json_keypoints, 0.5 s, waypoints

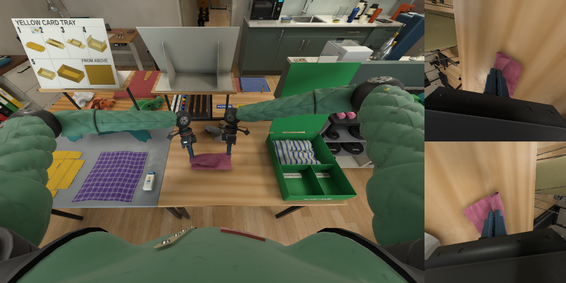R 579 -91 88, -50 6 -86, -86 0 51, 3. L 560 115 90, -48 -18 -86, 87 0 -49, 2. Base. Head 0 52. Camera 143 1 763, 61 0 -79, 0 -100 0
{"right": {"points": [640.0, -97.3, 191.2, 589.3, -90.7, 82.1, 569.6, -90.7, 93.6]}, "left": {"points": [618.1, 136.1, 192.6, 569.9, 114.8, 84.3, 550.8, 114.8, 95.0]}, "base": [0.0, 0.0, 0.000], "head": [0.002, 0.906]}

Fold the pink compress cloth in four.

{"right": {"points": [552.0, -100.0, 210.8, 527.4, -93.4, 92.8, 503.1, -93.4, 100.7]}, "left": {"points": [529.5, 136.6, 211.6, 505.0, 115.2, 95.5, 482.2, 115.3, 102.8]}, "head": [0.000, 0.905]}
